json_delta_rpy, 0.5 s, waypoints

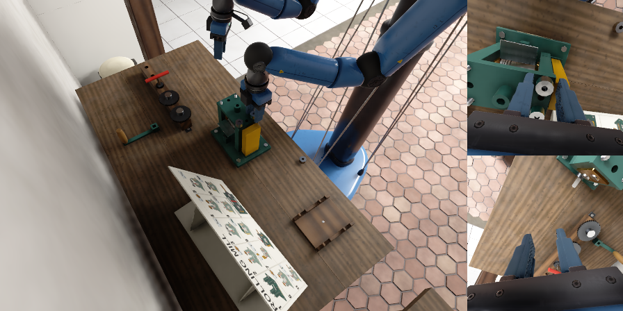R 512 -215 241, 12 0 -99, 61 79 7, 34. L 503 38 174, 0 0 -100, -18 98 0, 35. Base. Camera 806 559 880, -21 -49 -85, -91 42 -1

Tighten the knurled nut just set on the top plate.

{"left": {"position": {"x": -0.1, "y": -0.2, "z": 0.6}, "rotation": {"roll": 0.1, "pitch": 0.0, "yaw": 65.9}}, "base": {"forward": -0.1, "left": -0.1, "turn_left": 0.0}}
